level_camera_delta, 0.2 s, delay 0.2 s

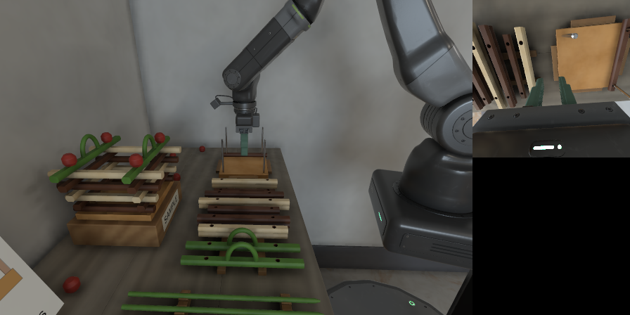R 22 282 704, 0 100 1, 5 -1 100, 27. Base. Camera 397, -1 40 92, 100 1 0

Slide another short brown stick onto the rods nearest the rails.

R497522409499500500500 B500500500
